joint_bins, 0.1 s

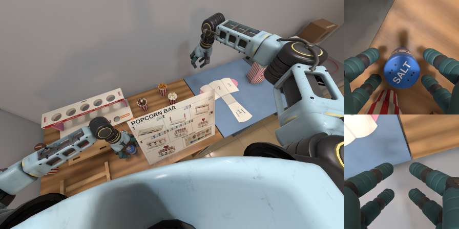R joints 86 39 -91 63 -98 72 122, 648 -290 239, 26 -1 -97, 11 99 2, 17, tips 19 -17 131, 19 17 131, -19 17 131, -19 -17 131. L joints 28 57 -64 121 64 -79 9, 289 170 69, -19 -17 -97, -67 74 0, 49, tips 19 32 131, 19 -33 131, -19 -34 131, -19 34 131. Torso joints 804. Base. Head -13 62. Camera 117 -14 686, 46 -11 -88, -22 -97 0

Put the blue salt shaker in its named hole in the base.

128 128 128 128 128 128 128 41 128 128 128 128 128 128 128 128 128 128 128 128 128 128 128 128 128 128 128 106 128 130 128 128 126 128 128 127 128 128 130 128 128 128 128 128 128 128
